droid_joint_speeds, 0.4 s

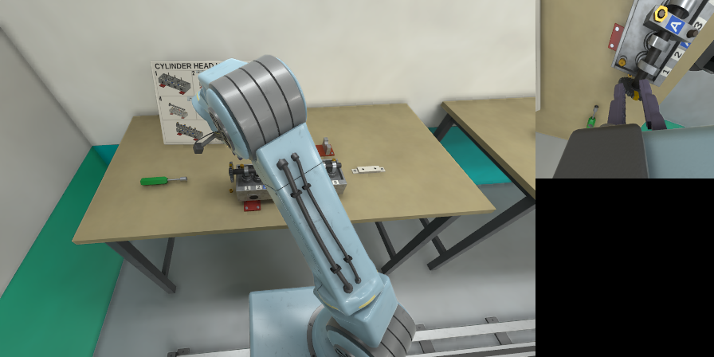R joints -43 35 -21 92 -17 62 65, 556 235 172, 12 -18 -98, -82 -58 0, 19. Torso joints 490. Base. Camera 17 178 674, 64 -5 -76, -8 -100 0

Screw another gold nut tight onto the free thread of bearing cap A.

[-0.38, 0.32, -0.28, -0.45, -0.23, 0.56, 0.64, 0.73, 0.000, 0.000, 0.000, 0.000]
